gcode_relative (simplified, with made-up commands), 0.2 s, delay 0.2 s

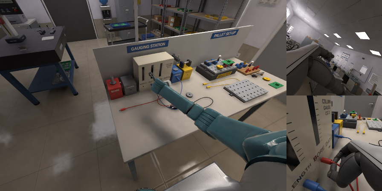R 640 -376 37, 64 -1 -77, -1 -100 0, 0, tips 18 39 104, 19 52 107, 7 44 66. L 141 417 633, 99 12 -4, 10 -92 -37, 96, tips 15 12 123, 21 -106 124, 4 -106 125. Base. Head -22 45. Camera 132 -31 544, 66 -27 -71, -38 -93 0

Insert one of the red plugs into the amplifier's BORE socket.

T1 G91 G1 X4.3 Y-0.1 Z-0.4 A0.0 B0.0 C0.0 S0.4
T1 M100 (middle) 0.0 1.1 0.1
